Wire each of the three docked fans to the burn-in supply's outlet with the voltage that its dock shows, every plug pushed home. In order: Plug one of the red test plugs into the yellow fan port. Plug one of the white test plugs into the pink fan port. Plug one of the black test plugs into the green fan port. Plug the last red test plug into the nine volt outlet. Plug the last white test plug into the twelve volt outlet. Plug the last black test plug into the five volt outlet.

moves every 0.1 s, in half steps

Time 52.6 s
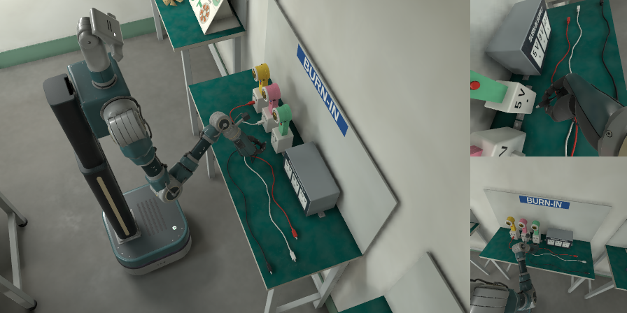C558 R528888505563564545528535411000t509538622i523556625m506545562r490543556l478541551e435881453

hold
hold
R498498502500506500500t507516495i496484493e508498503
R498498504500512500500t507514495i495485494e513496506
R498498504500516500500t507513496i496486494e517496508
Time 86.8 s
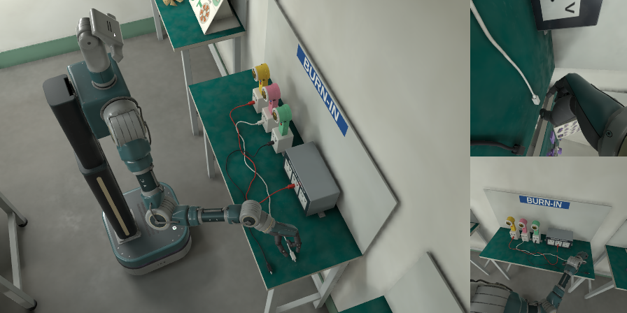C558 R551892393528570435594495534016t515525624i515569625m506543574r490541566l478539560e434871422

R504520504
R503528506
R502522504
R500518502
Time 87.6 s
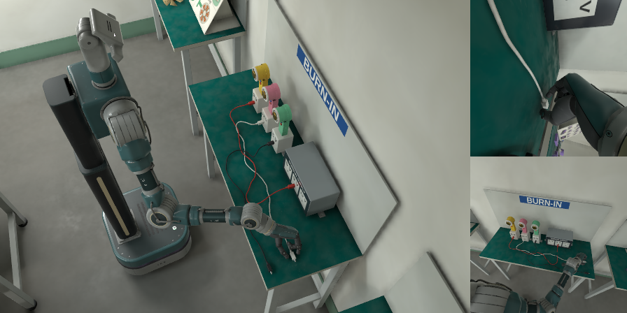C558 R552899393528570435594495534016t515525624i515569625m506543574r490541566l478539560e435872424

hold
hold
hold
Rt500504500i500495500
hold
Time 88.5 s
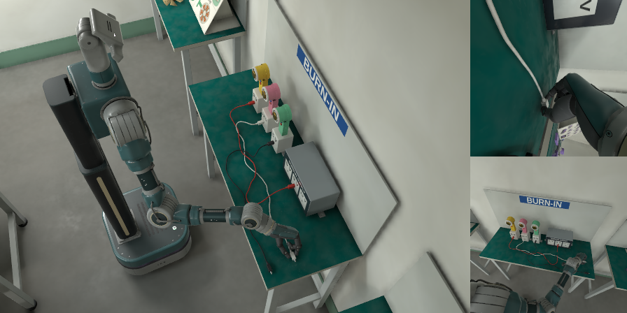C558 R552899393527570434594495533005t515532624i516560626m506543574r490541566l478539560e435872424

Rt500504500i501494500
Rt500504500i501494500
Rt500503499i501495498
Rt501512496i502487495m500500498r500500498l501501498
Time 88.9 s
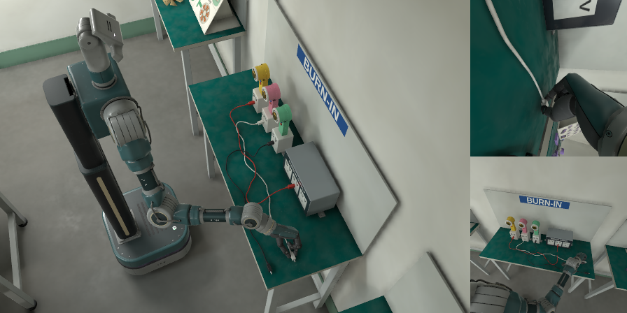C558 R552899393527570434594495533002t515533625i516557626m506543574r490541566l478539560e435872424

Rt502520492i503480491m500500497r500500497
Rt503523491i504479490m500500497l501501497
Ri504478490m500500497r500500497
Rm500500497r500500497l501500498
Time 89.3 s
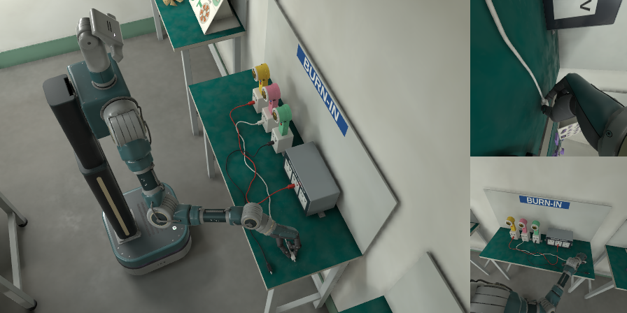C558 R552899393527570434594495533000t515534624i517556625m506543570r490541562l479540556e435872424

Rm500500497l500500498
Rm500500497r500500497l500500498
hold
Rm500500497r500501497l500501498
hold
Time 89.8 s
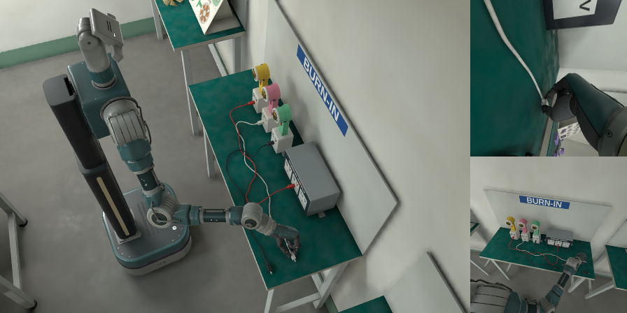C558 R552899393527570434594495533000t515535624i518556626m506543566r490541559l479540554e435872424

R496488502500498500500
R494468503500496502500m500501498r500501498l500501498
R492448503497488506500e500484468
R489438507495478511500
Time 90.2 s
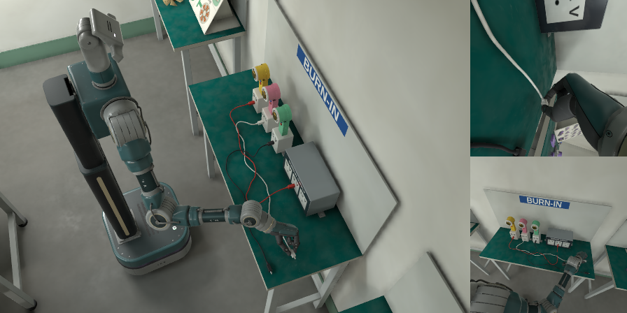C558 R551894394528570435593496536001t515535624i518556626m506544563r490542556l478542551e435871421

R486440513494468515500
R484446518494464517500t504522492r500501500
R481454522496464516500
R481460524496464516500
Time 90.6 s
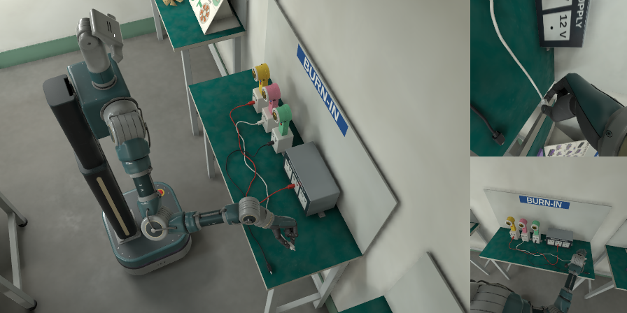C558 R549883396535571439582508557001t515535624i518556626m506544563r490543556l478542551e433863408

R481464526498464514500
R480468530498464514500
R480474534499464512500
R480480536497462510500t505522491
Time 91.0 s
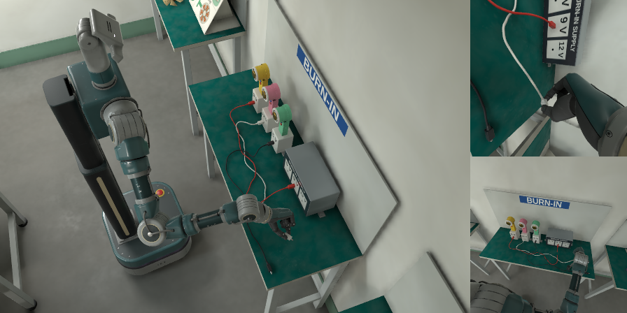C558 R546877402543574448564516575001t515535624i518556626m506544563r490543556l478542551e433855400

R480484536499462510500
R479488538499462508500
R479492540497462506500
R479496540498460502500
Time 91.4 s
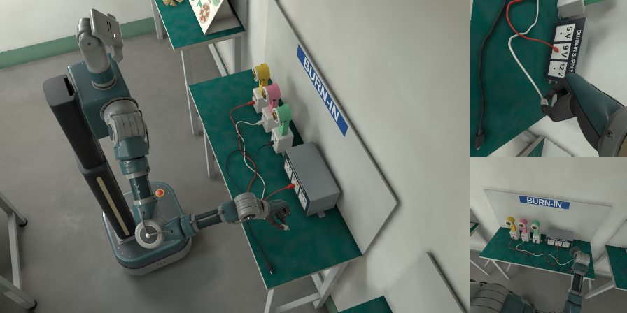C558 R542875411552575460538521590001t516535624i518557626m506544563r490543556l478542551e432850396

R481498538498460502500
R483502538498462500500
R485508539496462498500
R485512539496462498500
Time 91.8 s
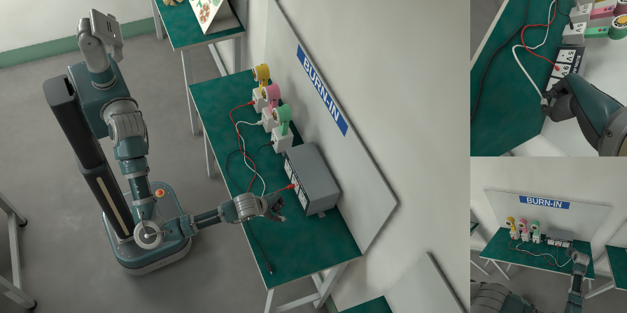C558 R540876418561574473516522596001t516535624i518556626m506544563r490543556l478542551e431848394

R486512537495462495500
R490514535495462495500
R492516533493462493500
R495518530493462493500
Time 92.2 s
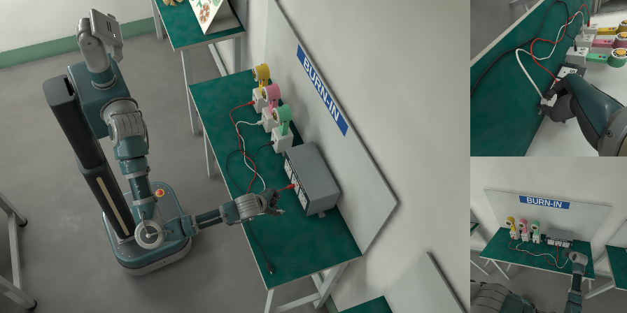C558 R539879427570571488489527596001t516535624i518556626m506544563r490543556l478542551e432848394

R496522532493462491500
R502530534493464491500t505522492
R512538534493474493500
R519540526496486498500
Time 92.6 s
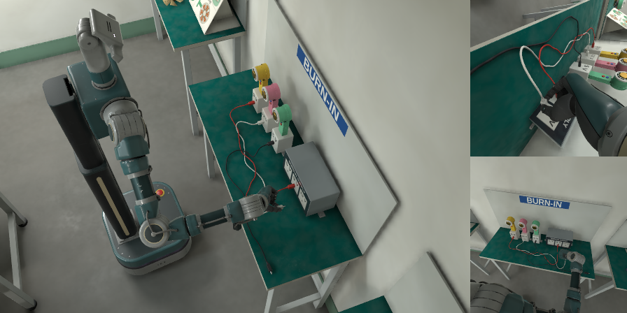C558 R540886434574567500470533590001t517534624i518556626m506544563r490543556l478542551e435848395

R518532518
R509516509500500500500
hold
hold
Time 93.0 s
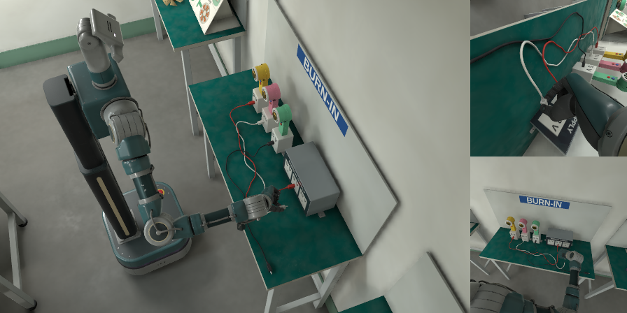C558 R543889435574567501469533589001t518534624i518556626m506544563r490543556l478542551e438850397

hold
R519498510500498500500
R542498519500496498500
R558496523500494498500
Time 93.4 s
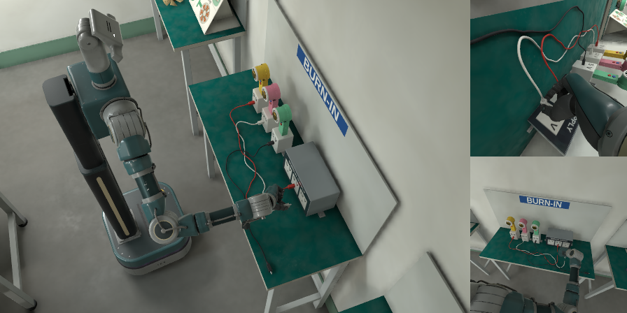C558 R547889437575567502468533589001t518534624i518556626m506544563r490543556l478542551e442850399

R554498522
R540496517
R525498513
R513498508
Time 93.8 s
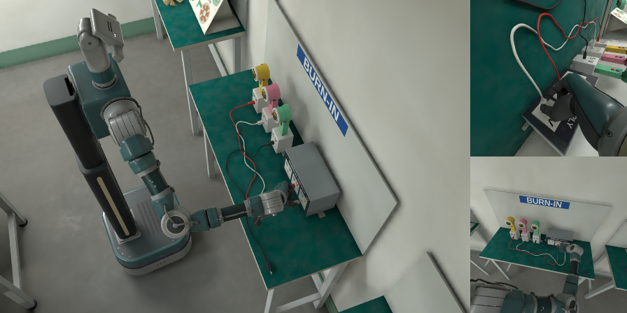C558 R556889440575567503467533588001t518534624i518556626m506544563r490543556l478542551e451849404

R511498505500498498500
R511498505500496500500
R513496506500494502500
R512496503
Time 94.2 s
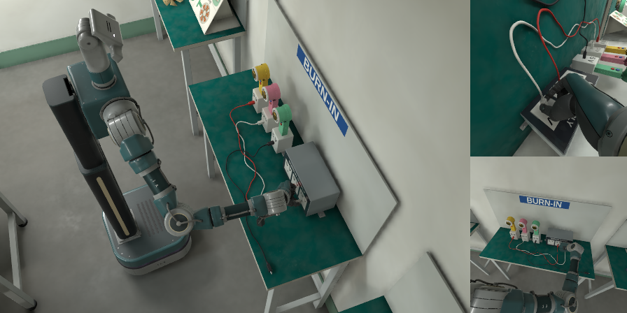C558 R558889441574567505464533587001t520535624i518556626m506544563r490543556l478542551e454849406

hold
hold
R506498503500500498500t500522491
hold
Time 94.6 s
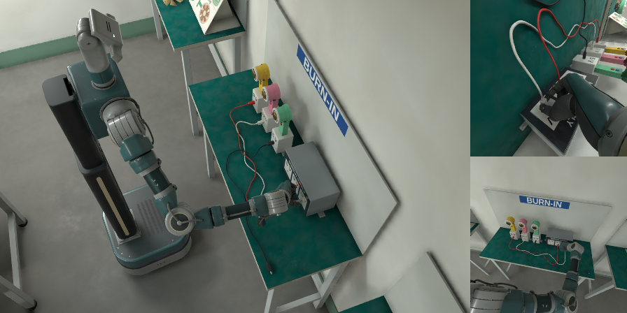C558 R558889441574567506463533587001t520535624i518556626m506544563r490543556l478542551e454849406

R506498503500498498500t501531486i504469484
R508498501t501533483i505467481
R510496501498496500500t501533483i506466481
R512496501498494500500m500501500
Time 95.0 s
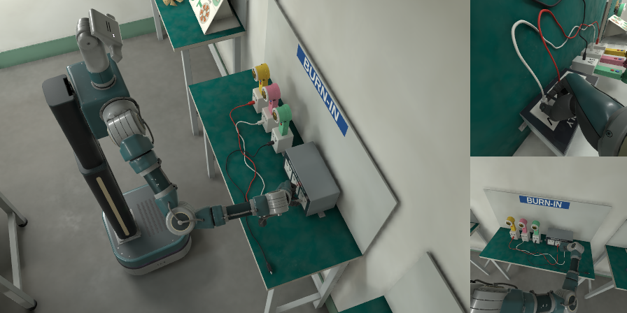C558 R558889441573568507461533586000t520536624i516557625m506544563r490543556l478542551e455849406

R516496502500492502500t500532484
R520496502500492502500
R522496503500490502500t498530485
R524498503498490500500
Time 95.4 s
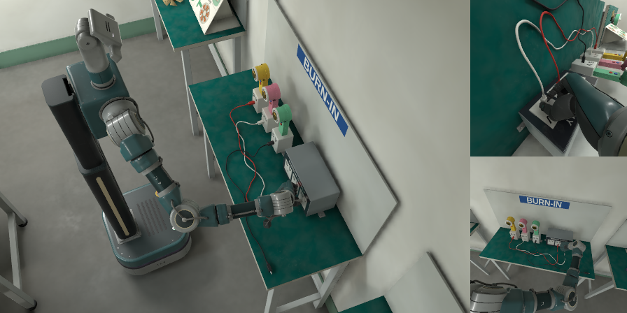C558 R560888441571570512454532583000t522538623i516558626m506545563r490543556l478542551e459847408

R522498503498492500500
hold
R514496504500500498500
hold
hold
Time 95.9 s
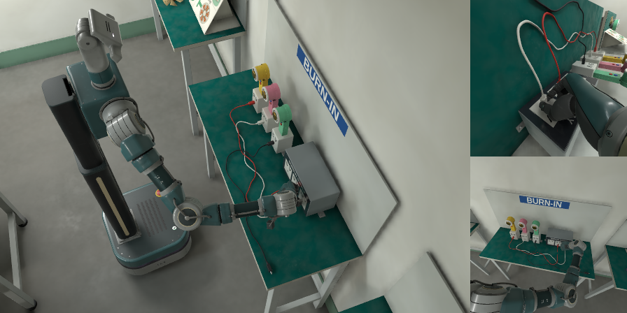C558 R561888441569571514451532581000t523538623i516558626m506545563r490543556l478542551e462846409

R507498505501510494500
R500498504503518490500
R494500503503524490500t497530485i507464480
R492498503503522490500
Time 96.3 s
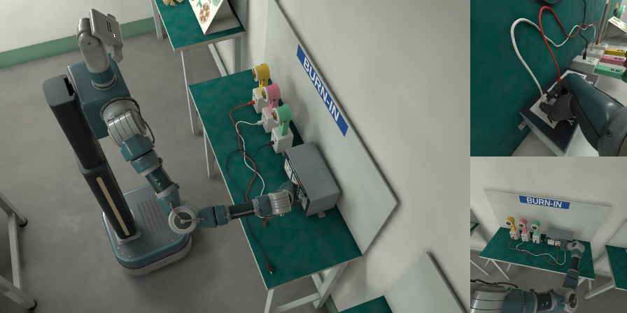C558 R560889441573568507462533586000t522537623i516557626m506545563r490543556l478542551e457848407

R492498503503514494500
Rt499532483i507465480
hold
R496496502500502498500
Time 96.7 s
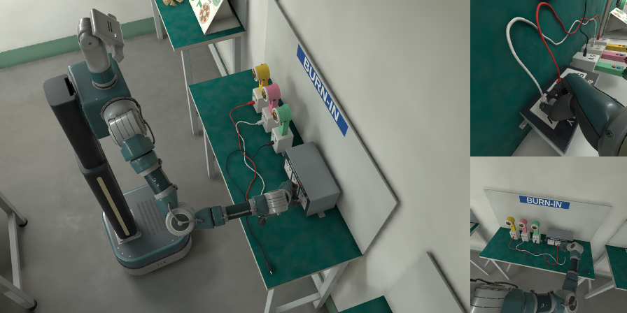C558 R560889441575566504466533588000t521537623i516557626m506545563r490543556l478542551e454849406

hold
hold
hold
R500498502t499517493i503481492
R502498502500500500500t501500500i500499500
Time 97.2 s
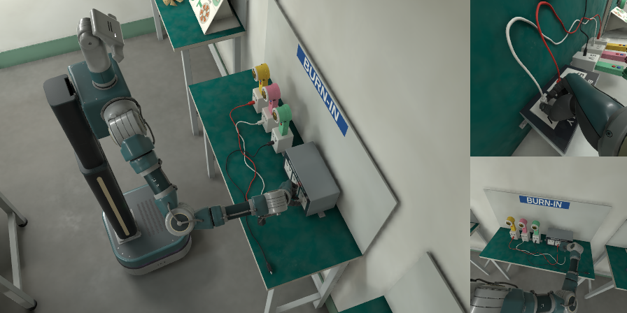C558 R560889441575566504466533588000t521536623i516558626m506545563r490543556l478542551e454849406

R502496502t500499500i500501500
R498494502t500499500i500501500
R487482505t499498500i500501500
R475466503500502500500t499498500i500502500
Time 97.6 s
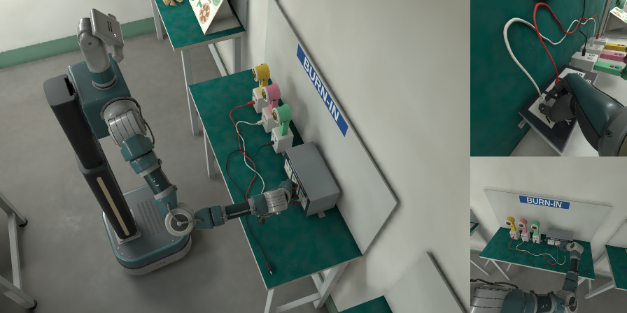C558 R559887442575566504467533588004t522534624i516560626m506545563r490543556l478542551e454849406

R466460496504516498500t496492500i499508499m500498503r500498503l501498502
R464468482506530497500t495492500i499509499m500500504r500497504l501497503
R467480474509538495500i500506499m500499507r500498506l500498505
R470484466511538495500t497498500i500502500m500500504l500499504e443516485
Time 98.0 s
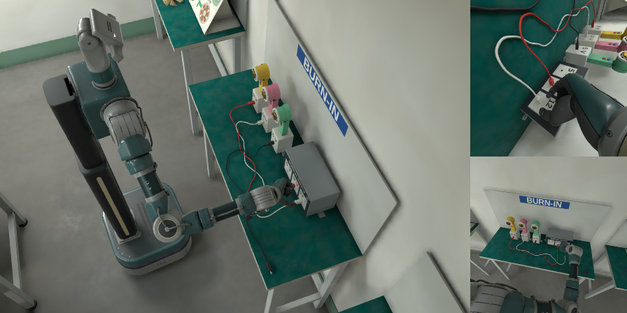C558 R553881437576564492486529595015t517526624i515568625m506544569r490540561l478539555e445848400

R470488462511540495500
R471490456511540495500m500500502r500500502l501500502
R472492450509540495500r500500502
R470494446509540495500m500500502r500500502l501500502
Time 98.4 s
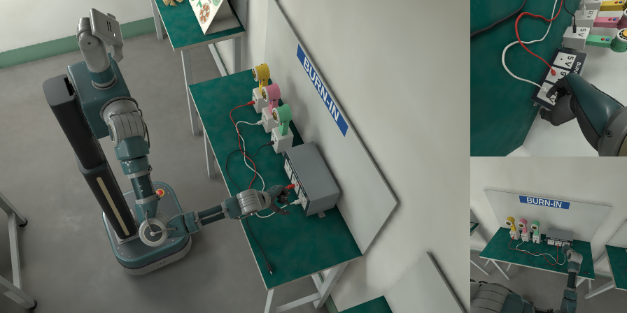C558 R548879429574563478510522597015t516526624i515569625m507544571r490540564l479539558e434852399

R471498442509540495500m500500502r500500502l500500502
R471500440511540495500m500500502
R471502438511540495500m500500502
R471502436509540495500
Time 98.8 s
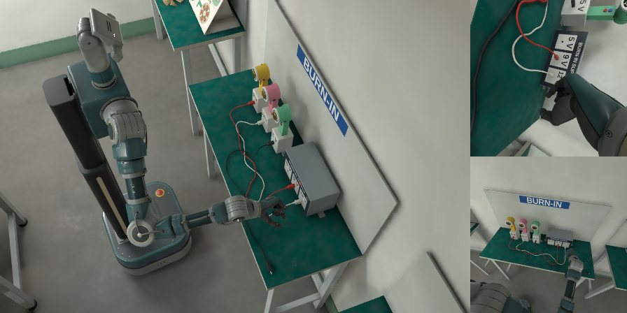C558 R541879415567563461540514591015t516526624i515568625m507544573r490540566l479539560e423858401

R473506436509540495500
R475508437509540495500e470534533
R477510439511538495500e476534535
R477510439511538495500
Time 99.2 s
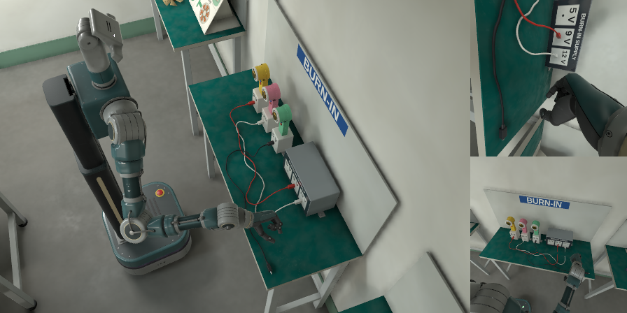C558 R536881401557565449563506577015t516526624i515568625m507544574r490540566l479539560e416864407

R479512441509540495500
R480516445508540497500
R484516450508540497500
R485518454509540495500
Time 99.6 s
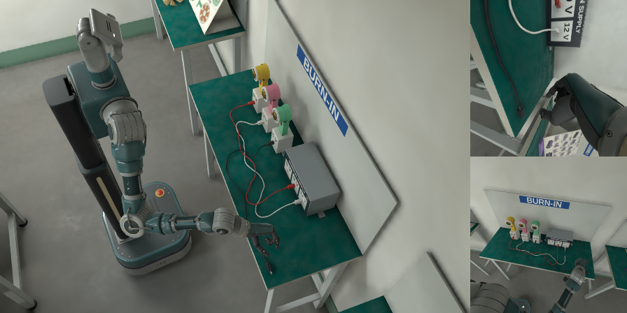C558 R531885390543567440582500557015t516526624i515568625m507544574r490540566l479539560e414870414

R487520460509540495500
R488522466509538495500
R491528471506528497500
R493532477504518498500
